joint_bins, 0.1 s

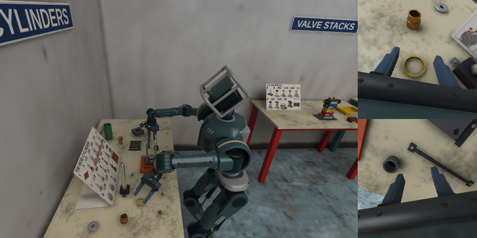R joints 38 61 -37 100 -112 99 -18, 438 -381 82, 0 0 -100, 70 -71 0, 52. L joints 92 4 -135 97 52 -95 -28, 488 152 43, 59 61 -53, 71 -70 -1, 68. Torso joints 394. Base. Camera 395 924 967, -11 -87 -48, -99 9 5

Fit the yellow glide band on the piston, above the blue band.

128 128 128 128 128 128 128 121 124 127 127 124 126 129 129 157 128 128 128 128
